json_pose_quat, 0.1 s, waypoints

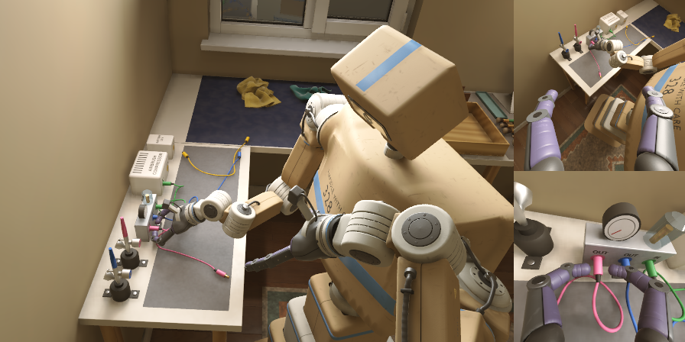R 490 -324 32, 71 -37 -60, -32 -93 19, 24, tips 0 -20 130, 0 20 131. L 269 89 388, 24 -66 -71, -85 -50 18, 126, tips 0 75 146, 0 -74 147. Base. Camera 471 553 945, -24 -74 -63, -96 26 6
{"right": {"position": [0.490, -0.324, 0.032], "rotation": [0.158, 0.888, -0.107, 0.418], "gripper": 0.024, "thumb": [0.000, -0.020, 0.130], "index": [0.000, 0.020, 0.131]}, "left": {"position": [0.269, 0.089, 0.388], "rotation": [0.255, 0.820, -0.428, 0.282], "gripper": 0.126, "thumb": [0.000, 0.075, 0.146], "index": [0.000, -0.074, 0.147]}, "base": [0.000, 0.000, 0.000]}

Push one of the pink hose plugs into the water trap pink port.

{"right": {"position": [0.486, -0.323, 0.036], "rotation": [0.148, 0.891, -0.089, 0.420], "gripper": 0.030, "thumb": [0.000, -0.023, 0.130], "index": [0.000, 0.024, 0.131]}, "left": {"rotation": [0.255, 0.820, -0.429, 0.282]}}
